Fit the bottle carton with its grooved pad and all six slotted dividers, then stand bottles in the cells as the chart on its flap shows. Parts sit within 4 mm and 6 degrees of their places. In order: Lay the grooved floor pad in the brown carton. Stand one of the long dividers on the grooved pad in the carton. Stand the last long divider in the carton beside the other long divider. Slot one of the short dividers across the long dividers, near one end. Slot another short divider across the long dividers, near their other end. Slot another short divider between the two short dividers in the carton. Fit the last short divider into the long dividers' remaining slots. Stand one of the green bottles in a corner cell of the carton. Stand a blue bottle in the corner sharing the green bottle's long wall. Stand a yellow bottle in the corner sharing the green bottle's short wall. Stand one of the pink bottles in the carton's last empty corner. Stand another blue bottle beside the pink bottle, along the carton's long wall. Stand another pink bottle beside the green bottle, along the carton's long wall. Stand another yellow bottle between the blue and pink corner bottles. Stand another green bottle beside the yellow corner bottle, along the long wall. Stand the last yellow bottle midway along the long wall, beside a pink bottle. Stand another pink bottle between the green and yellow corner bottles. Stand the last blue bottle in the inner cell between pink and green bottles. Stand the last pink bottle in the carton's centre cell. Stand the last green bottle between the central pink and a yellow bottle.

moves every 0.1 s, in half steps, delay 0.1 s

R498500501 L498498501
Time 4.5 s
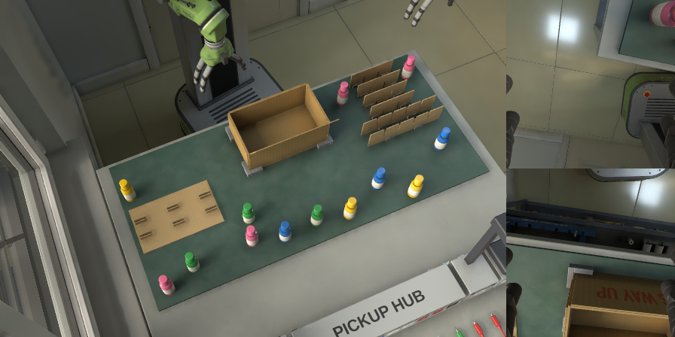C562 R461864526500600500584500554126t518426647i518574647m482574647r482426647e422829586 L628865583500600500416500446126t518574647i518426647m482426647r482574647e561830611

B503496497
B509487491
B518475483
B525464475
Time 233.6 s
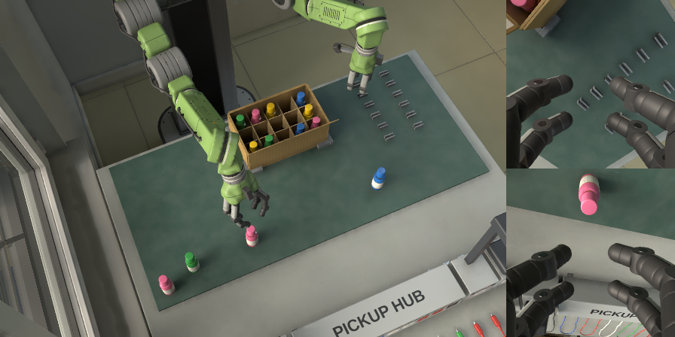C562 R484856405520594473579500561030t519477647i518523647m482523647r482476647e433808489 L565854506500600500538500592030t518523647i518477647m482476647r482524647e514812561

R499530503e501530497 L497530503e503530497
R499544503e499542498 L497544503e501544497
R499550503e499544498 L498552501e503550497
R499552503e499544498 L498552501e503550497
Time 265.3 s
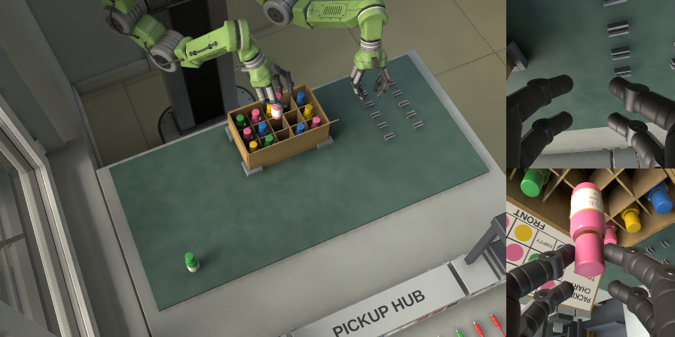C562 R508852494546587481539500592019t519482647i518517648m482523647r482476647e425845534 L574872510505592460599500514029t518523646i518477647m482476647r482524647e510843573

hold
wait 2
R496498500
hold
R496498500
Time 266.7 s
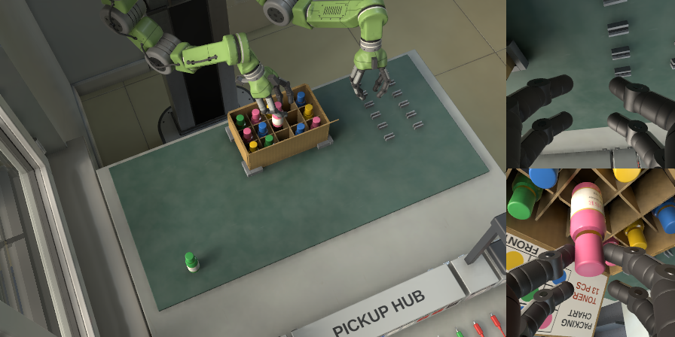C562 R508866494548586483538497592019t519482647i518517648m482523647r482476647e420850536 L574872510505592460599500514029t518523646i518477647m482476647r482524647e510843573

R496568501
R496562501
R498546501
R498528501
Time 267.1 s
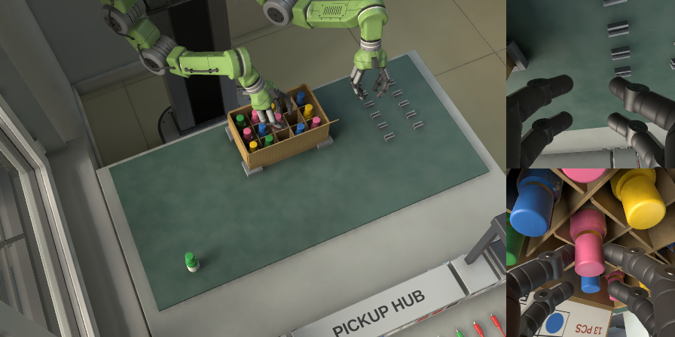C562 R507880494548586483538497592019t519482647i518517648m482523647r482476647e415855539 L574872510505592460599500514029t518523646i518477647m482476647r482524647e510843573

R496512501
hold
hold
R498500501t500492500i500508500
Rt500487500
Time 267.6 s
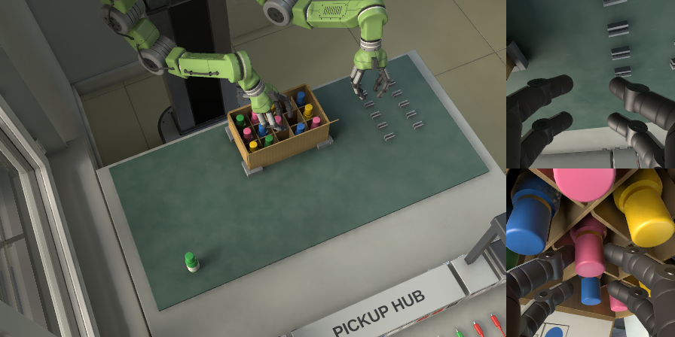C562 R507883494548586483538497592019t519482647i518517648m482523647r482476647e414856540 L574872510505592460599500514029t518523646i518477647m482476647r482524647e510843573

Rt500487499i500507499
Rt500496500
Rt500504500i500500499
Rt500507501i500499500
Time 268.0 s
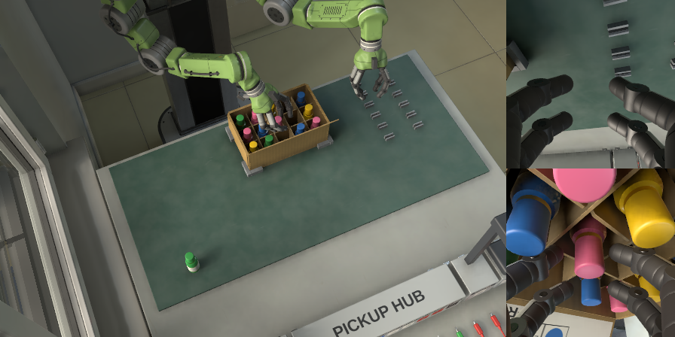C562 R507883494548586483538497592038t519470646i518524647m482523647r482476647e414856540 L574872510505592460599500514029t518523646i518477647m482476647r482524647e510843573

hold
hold
hold
hold
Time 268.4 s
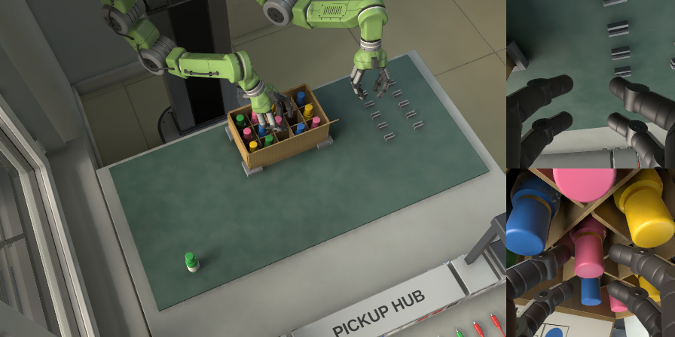C562 R507883494548586483538497592030t519477647i518523647m482523647r482476647e414856540 L574872510505592460599500514029t518523646i518477647m482476647r482524647e510843573

R496482501
R496464501
R498454501
R496450500500502500500
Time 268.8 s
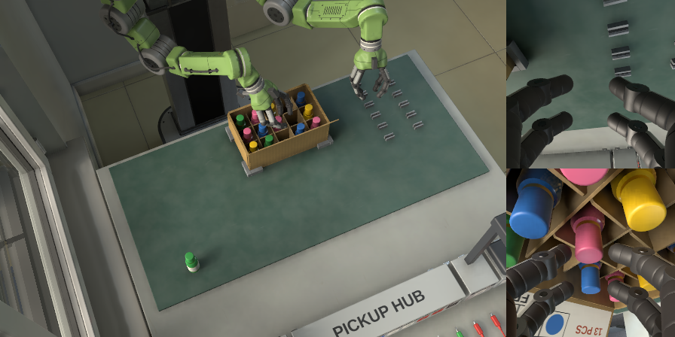C562 R507878494548586483538497592030t519477647i518523647m482523647r482476647e415855539 L574872510505592460599500514029t518523646i518477647m482476647r482524647e510843573

R481454486501506502500
R464464469501512504500
R446468453501518504500
R433470441502522506500
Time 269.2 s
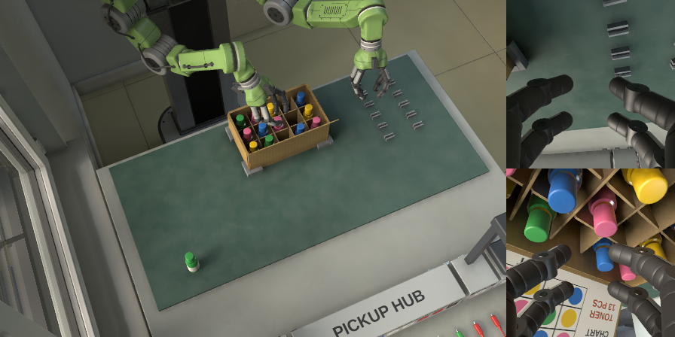C562 R502869489545587480545497589030t519477647i518523647m482523647r482476647e417853537 L574872510505592460599500514029t518523646i518477647m482476647r482524647e510843573

R426474433502522506500
R426478428502522506500
R430486427502522506500
R432492422502520506500
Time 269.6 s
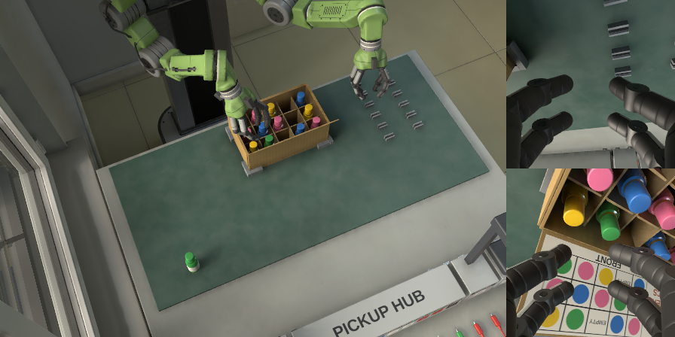C562 R487864473539589475559497581030t519477647i518523647m482523647r482476647e415850534 L574872510505592460599500514029t518523646i518477647m482476647r482524647e510843573

R436496420501520504500
R435500418500520504500
R437504420500518506500
R439506419501518504500
